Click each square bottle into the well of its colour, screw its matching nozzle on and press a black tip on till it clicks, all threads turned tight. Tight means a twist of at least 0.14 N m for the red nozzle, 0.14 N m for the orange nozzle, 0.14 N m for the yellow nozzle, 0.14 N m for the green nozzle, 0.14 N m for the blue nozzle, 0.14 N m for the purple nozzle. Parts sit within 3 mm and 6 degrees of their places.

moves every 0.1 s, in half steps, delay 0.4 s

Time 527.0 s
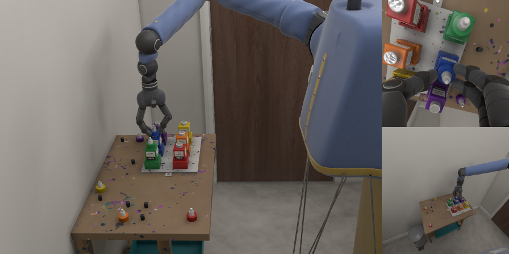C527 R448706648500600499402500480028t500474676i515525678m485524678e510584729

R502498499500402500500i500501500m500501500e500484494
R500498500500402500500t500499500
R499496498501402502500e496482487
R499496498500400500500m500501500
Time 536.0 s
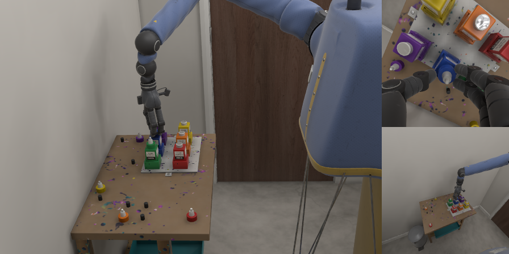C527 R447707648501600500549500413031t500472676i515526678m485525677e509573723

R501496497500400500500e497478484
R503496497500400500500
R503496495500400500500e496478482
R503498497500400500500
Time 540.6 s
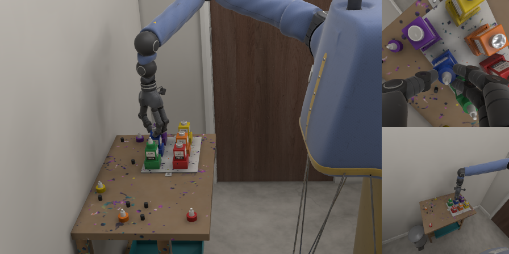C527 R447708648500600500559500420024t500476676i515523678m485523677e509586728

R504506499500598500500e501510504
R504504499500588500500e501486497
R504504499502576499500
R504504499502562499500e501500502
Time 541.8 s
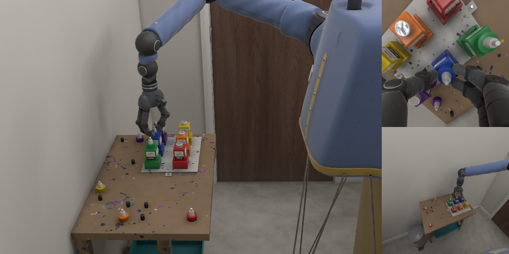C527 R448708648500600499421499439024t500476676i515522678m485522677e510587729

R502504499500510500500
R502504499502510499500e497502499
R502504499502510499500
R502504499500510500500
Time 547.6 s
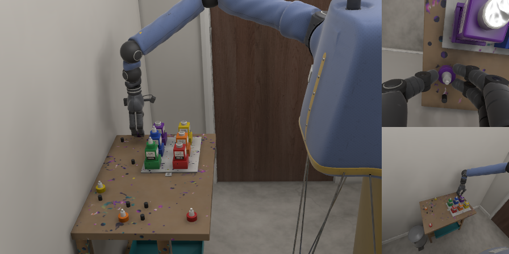C527 R428721681500600500509500400024t500476675i515522677m485523677e513589732

R522470489500410500500e510486505
R520474489502410499500e506478498
R522476489502410499500e504474494
R522478489500410500500e508494506
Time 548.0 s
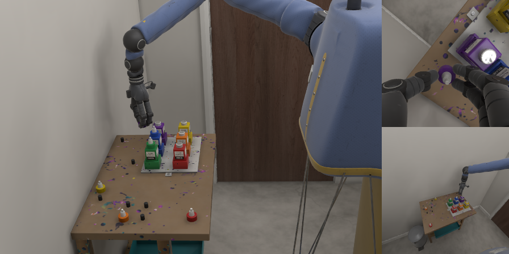C527 R432711679500600500560500420024t500476675i515522677m485523677e515582733

R523480488499410498500e510506511
R524484490499410498500e509500508
R522486489500410500500e506486500
R521488487500410500500e506480498
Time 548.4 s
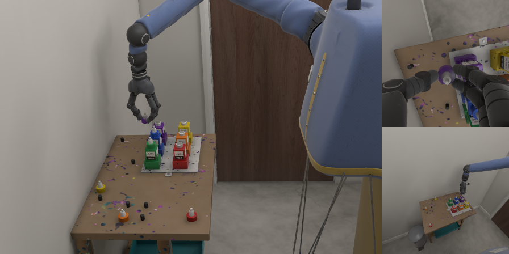C527 R436705676500600501598500482024t500476675i515522677m485523677e519577734

R521488487500412500500e506498504
R523488486500412500500e508514512
R522488489500410500500e510506511
R522488489500410500500e507490502
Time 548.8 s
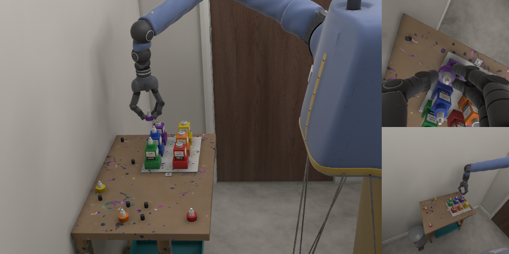C527 R440702675500600500589500546024t500476675i515522677m485523677e521574735

R522488489500412500500e506486500
R520492489500418500500
R518498492499428498500e504520511
R513508494499448498500e500532513
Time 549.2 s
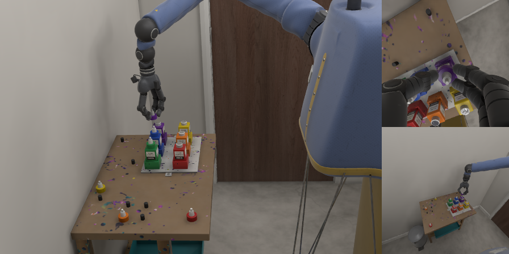C527 R445700672500600500542500591024t500476675i515522677m485523677e523573736

R509516495500468500500e498522507
R505516496500484500500
R503510495500494500500
R503506495
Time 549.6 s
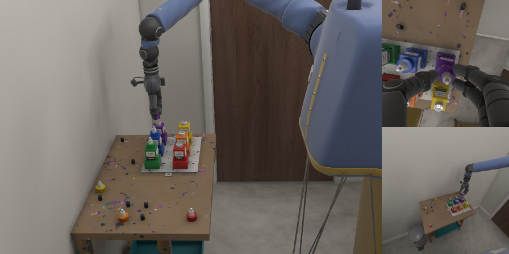C527 R448700671500600500487500599024t500476675i515522677m485523677e524575738

R503500497
hold
hold
R502498499
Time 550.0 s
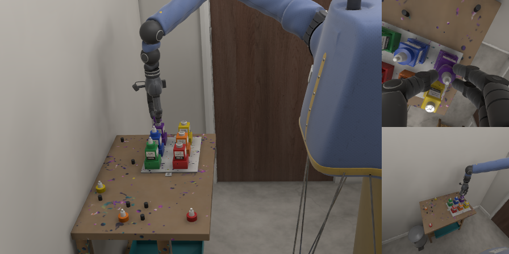C527 R449703670500600500477500597024t500476675i515522677m485523677e523576738

R502500499
R503502497
R503504497
R501506497
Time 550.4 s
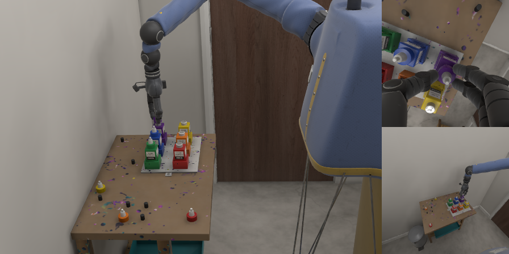C527 R449704670500600500477500597024t500476675i515522677m485523677e523576738

R502508499501504502500
R502506499501526502500
R502506499500552500500
R500508500499578498500
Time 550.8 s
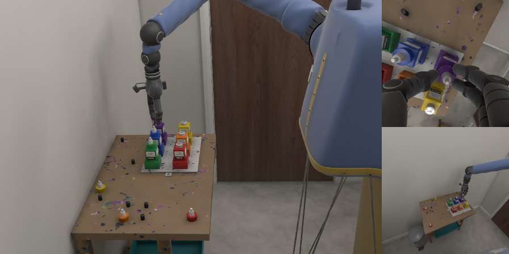C527 R449705670500600500477500597024t500476675i515522677m485523677e523577738

R500508500500594500500e497522505
R500506500500602500500e497520503
R500506500500604500500
R501506502500604500500
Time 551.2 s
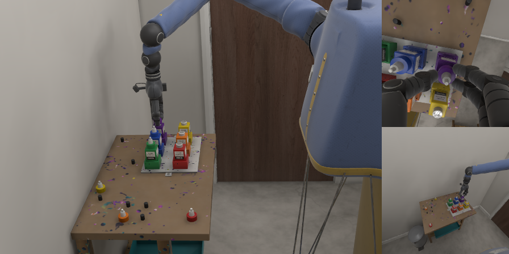C527 R449706670499600500502500600024t500476675i515522677m485523677e523579739

R501506502500604500500e501526508
R501506502500604500500
R501506502500604500500e500522506
R503506501500604500500
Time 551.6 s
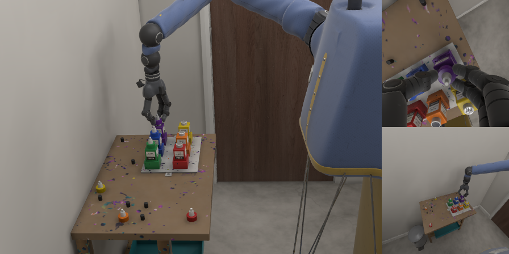C527 R449706671500600500574500567024t500476675i515522677m485523677e523583740

R503506501500604500500
R503506501500602500500e502520506
R503506501500600500500
R504506501500598500500
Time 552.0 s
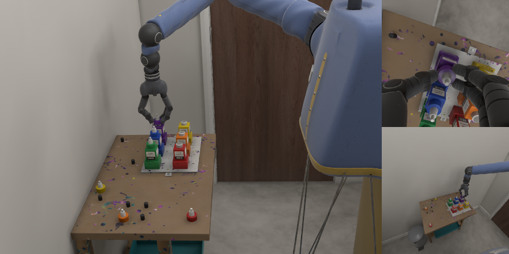C527 R448706671500600500600500498024t500476675i515522677m485523677e523587741

R504506501500598500500e502522506
R504506501502598499500
R504506499502598499500
R504506499500600500500e502520506
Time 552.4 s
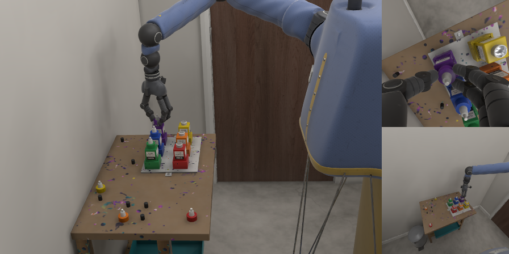C527 R449706671500600500574500433024t500476675i515522677m485523677e523590742

R504506499500600500500
R504506499500598500500
R504506499500598500500e501520504
R504506499500598500500
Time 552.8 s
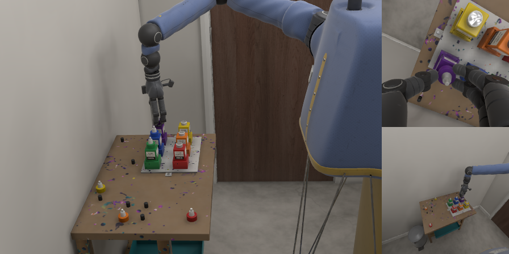C527 R449706671501600500521500402024t500476675i515522677m485523677e523592743

R504506499502598499500
R504506499502600499500e498514501
R501506497500600500500
R501506497500596500500e501504502
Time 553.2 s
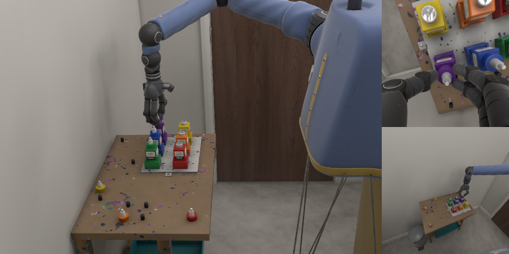C527 R449706671500600499445499417024t500476675i515522677m485523677e524596744

R501506497500590500500e498466492
R502506499500574500500e495446485
R502504499500542500500
hold
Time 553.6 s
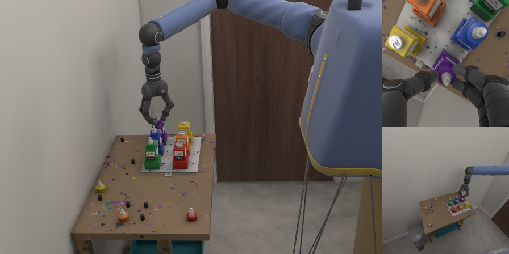C527 R450706671500600500404500472024t500476675i515522677m485523677e524597744

hold
R502502499t500511497i500491497m500492498
R502498499500498500500t500505499i500496499m500497499
R502496499500490500500t500499500i500501500m500501500e499492496
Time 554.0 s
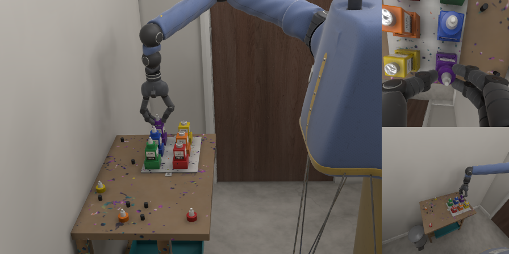C527 R449706671500600500400500506024t500476675i515522677m485522677e524590743

R502494499500478500500t500498500i500502500m500502500e499492496
R502494499500462500500i500502500m500502500
R503496501500448500500
R502496499500428500500e499492498
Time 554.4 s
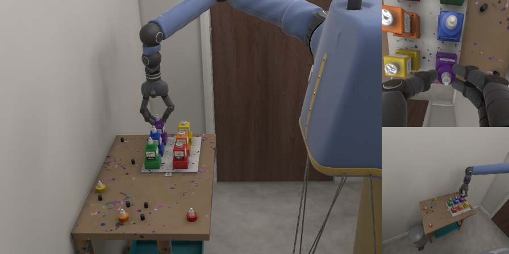C527 R449706671500600499400500503025t500475676i515523677m485523677e524589742

R502496499501412502500
R502496499501402502500e498486494
R502496499502400499500
R500496500502400499500t500501500e496486493
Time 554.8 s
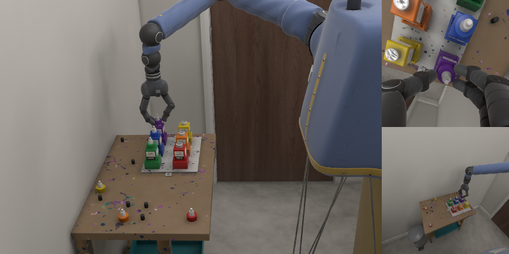C527 R449706671501600499406500466029t500473676i515525678m485525677e524587742

R499496498500402500500i500498499
R501496497500402500500e498486494
R501498497500400500500
R499498498500400500500e498484494
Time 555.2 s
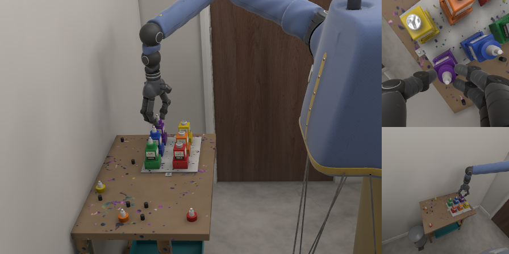C527 R449706671501600500444500417030t500473676i515526678m485525677e523584741

R499496498500402500500
R499496498500402500500e498482492
R501498497500400500500
R501496497501400502500e497482490
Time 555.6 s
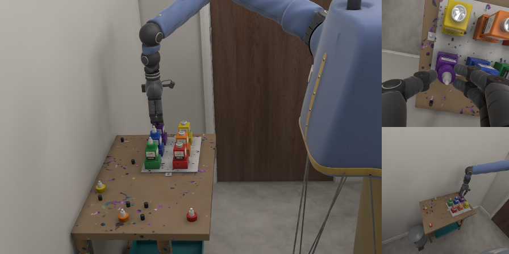C527 R449706671501600500513500401029t500474676i515525677m485525677e523581740

R501496497501400502500
R501496496500402500500i500499500
R501496496500402500500e497484490
R501496496500400500500
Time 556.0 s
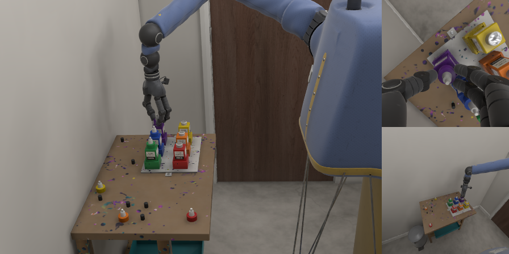C527 R449706671500600500581500442029t500474676i515525677m485525677e522576737

R503496495500400500500t500500499e496480489
R503498497500400500500
R503496497501402502500e499480490
R505498496500402500500i500501500
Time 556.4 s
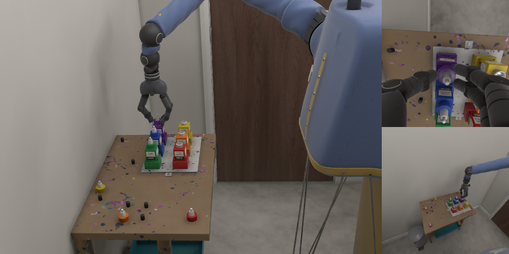C527 R448706671500600500599500510029t500474676i515524677m485526677e522571735

R505496496500400500500i500501500e498480488
R503496497500402500500t500501500
R503496497500408500500e502520512
R503496497500418500500e505562534
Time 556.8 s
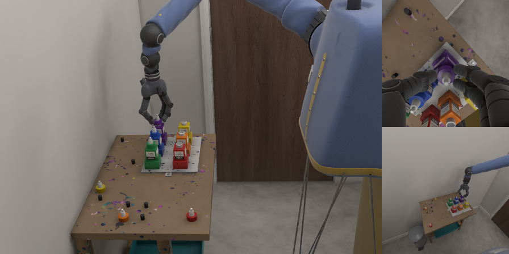C527 R448705671500600500568500573029t500473675i515524677m485525677e521566732

R504500499500448500500i500499500e507558534
R502498499500480500500
R503496497500496500500
Rt500501500
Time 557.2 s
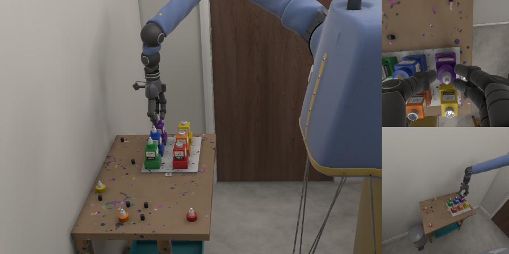C527 R449705670500600500507500600029t500474675i515525677m485525677e522569734

Rt500497502i500499501m500499501
Ri500501501m500497501
Ri500502501
Rm500496500
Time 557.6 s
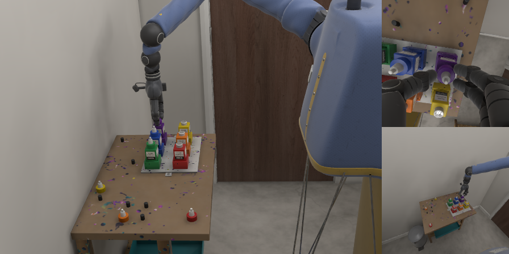C527 R449705670500600500498500600029t500473675i515524677m485525677e522572736

Rt500503500i500498500m500499500
Rt500508497i500494498m500496498
Rt500513496i500490497m500492497
hold
R501496497500502500500t500508498i500494499
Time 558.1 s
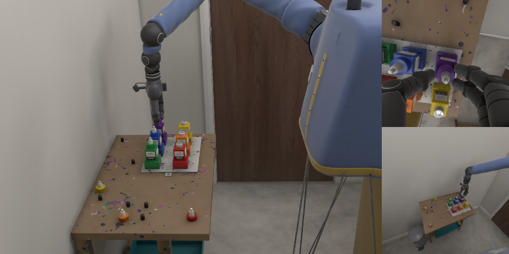C527 R449705671500600500498500600031t500471677i515526678m485523678e522572736

R501500497500524500500t500507498e501538516
R501504497500550500500m500493498
R500506500500574500500t500507498i500493498m500492498
R500506500500590500500t500509497i500492498m500492498
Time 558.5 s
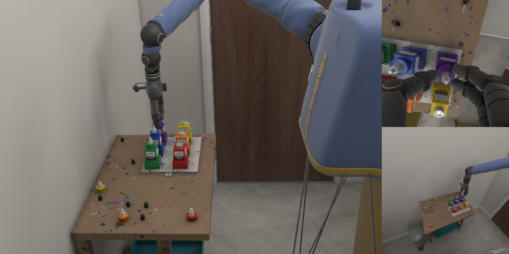C527 R449706670500600500498500600025t500475676i515523677m485522677e522572736

R500506500500596500500t500511496i500491497m500491497
R500506500500598500500m500490497
R500506500502596499500e497518503
R502506499502594499500e495506497
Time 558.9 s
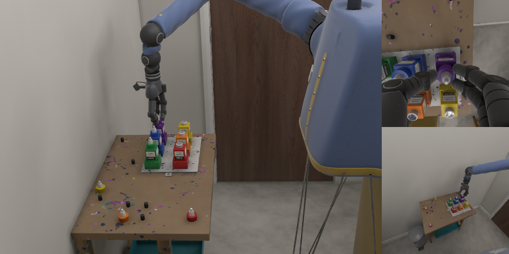C527 R449706670500600500538500593025t500475676i515522677m485522677e523579739

R502504499500596500500e497506499
R503506501500598500500
R503506501500598500500
R503504501500598500500e503522510
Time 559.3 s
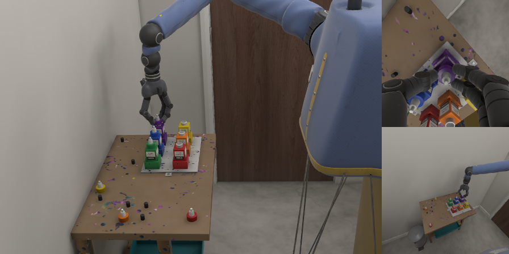C527 R449706671500600500584500554024t500475675i515522677m485522677e523583740

R503506501500598500500
R503506501500598500500
R504504501502596499500e499518504
R504504501502598499500
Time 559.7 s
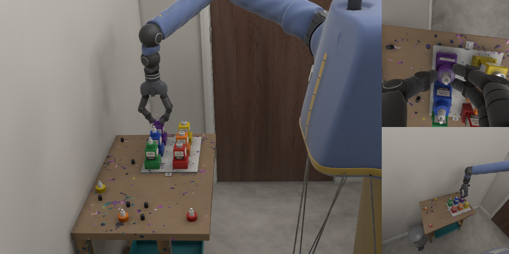C527 R449706671500600500598500479024t500475675i515522677m485522677e523585741

R504506501500598500500
R504506501500598500500e502522508
R504504501500598500500
R504504499502598499500
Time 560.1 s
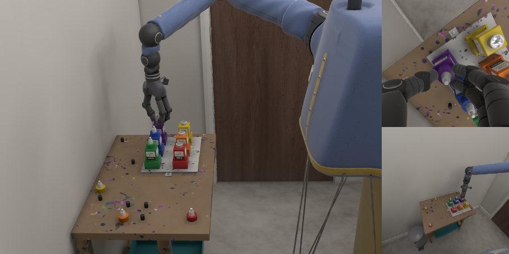C527 R449706671500600500561500421024t500475675i515522677m485522677e523588742

R506506498500598500500e501518504
R506506498500598500500
R506504498500598500500
R506504498499598498500e498518501
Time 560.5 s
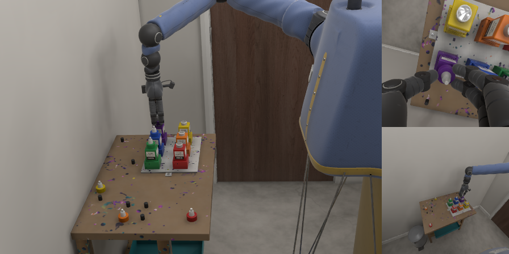C527 R449706671500600500495500400024t500475675i515522677m485522677e523592743

R505506496499598498500
R503504497500596500500e498516501
R503504497500592500500e496488493
R505506496500586500500e495448485
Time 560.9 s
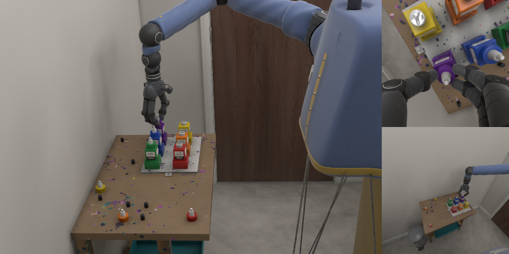C527 R449706671500600500438499422024t500475675i515522677m485521677e524594744

R503504497500558500500e495452485
hold
R504504499
hold
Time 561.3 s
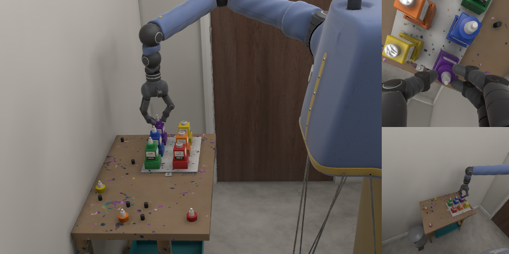C527 R449707671500600499401500487024t500475675i515522677m485521677e524590743

Rt500509498i500493499m500492498
R503502497t500504499i500497499m500497499
R503498497t500499500i500501500m500501500
R503496497502492499500t500498500i500502500m500502500
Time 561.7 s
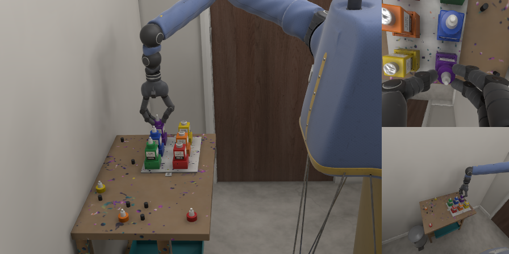C527 R449707671500600499400500505024t500475675i515522677m485522677e524587742

R503494497502480499500t500498500i500502500m500502500
R501494497500466500500
R502494499500452500500e502492499
R502496499500432500500
R502498499500414500500e498486494
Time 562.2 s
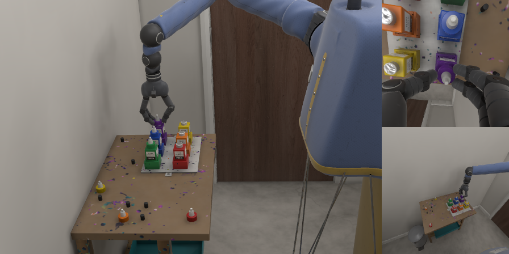C527 R449706671500600500400500503027t500474676i515523677m485523677e524586742

R502498499500404500500t500501500
R502496499500400500500
R501496497500400500500e495486491
R501498497500402500500
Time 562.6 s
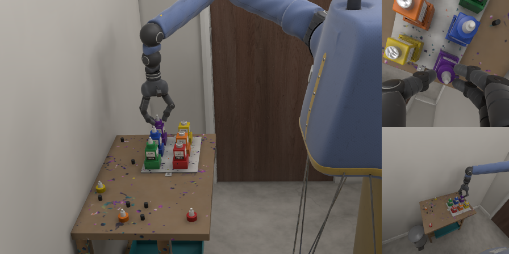C527 R449706671500600500405500468030t500472676i515525677m485525677e524585741

R501496497500402500500e494484489
R502498499500400500500
R499496498501400502500e498484492
R499498498501402502500
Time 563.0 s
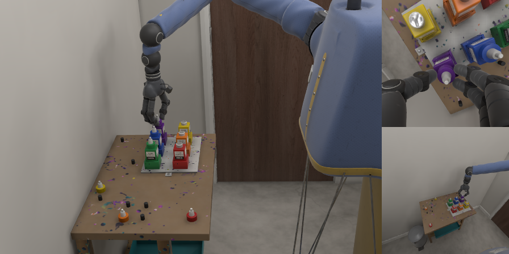C527 R449706671500600499450500414029t500473676i515525677m485525677e523581740

R501496497500402500500e494482487
R501498497500400500500
R501496496500400500500e497482490
R501498497500402500500t500501499
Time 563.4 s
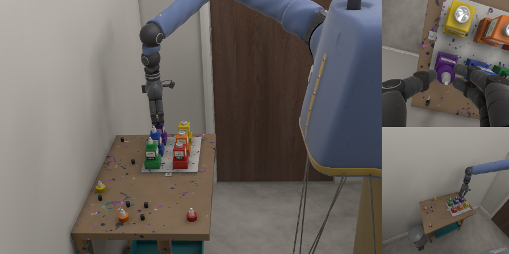C527 R449706671501600500520500402029t500473676i515525677m485525677e523577738

R501496496501402502500e496482489
R501496497501400502500
R503496495500400500500e496480487
R503498497500402500500
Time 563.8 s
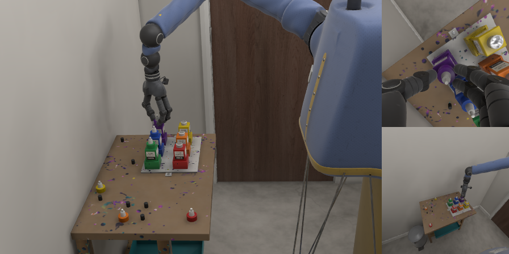C527 R449706671501600500585499447029t500473676i515525677m485525677e522572735

R503496495500402500500e496480487
R503496497500400500500
R503498497500400500500e496480487
R503498497500402500500
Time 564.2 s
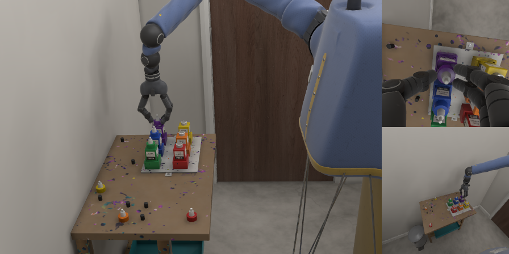C527 R449706671500600500599500517029t500473675i515525677m485525677e521567732

R503496497500402500500t500501501
R505496496500406500500e499510504
R503498497500412500500e507550534
R504498499500440500500e505558534
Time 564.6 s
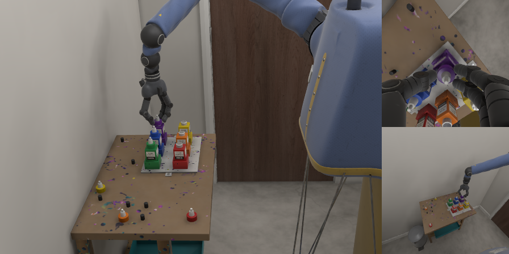C527 R449706670500600500570500572029t500473675i515525677m485525677e521563730

R502498499500474500500
Rt500500499
Rt500500499
hold
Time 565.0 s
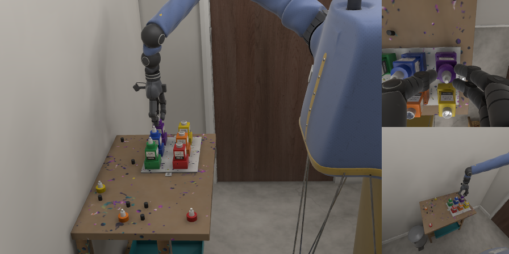C527 R449706670500600500508500600029t500474676i515526677m485525677e521565731

hold
Rt500502502i500502501m500502501
hold
Rt500499501
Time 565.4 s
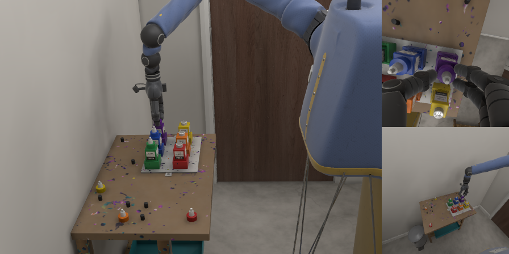C527 R449706670500600500497500600029t500474675i515525677m485525677e521568733

Rt500502498i500497499m500497499
R502498499t500507497i500493498m500493498
Rt500514496i500487497m500487497
Rt500513496i500489497
